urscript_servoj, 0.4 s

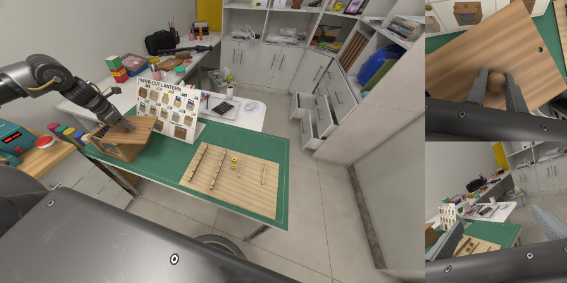R joints -39 57 65 132 -38 16 -88, 413 -438 383, 83 56 -7, 54 -83 -15, 110. L joints 122 83 -119 105 -71 7 -96, 458 534 203, 31 -19 -93, -49 -87 1, 27. Torso joints 705. Base. Head 18 49. Camera 124 25 643, 62 20 -76, 31 -95 0
servoj([-0.6768, 0.9980, 1.1331, 2.3047, -0.6580, 0.2879, -1.5420]) # right
rq_move(0) # right
servoj([2.1278, 1.4560, -2.0773, 1.8395, -1.2306, 0.1287, -1.6831]) # left
rq_move(192) # left
set_torso([0.705])
set_base([0.000, 0.000, 0.0000])
set_head([0.3173, 0.8606])

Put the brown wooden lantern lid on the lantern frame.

servoj([-0.6774, 0.9974, 1.1347, 2.3043, -0.6587, 0.2887, -1.5419]) # right
servoj([2.1697, 1.3851, -2.2200, 1.3655, -1.2798, 0.3713, -2.3686]) # left
rq_move(254) # left
set_base([0.000, 0.000, 0.0005])
set_head([0.3160, 0.8610])
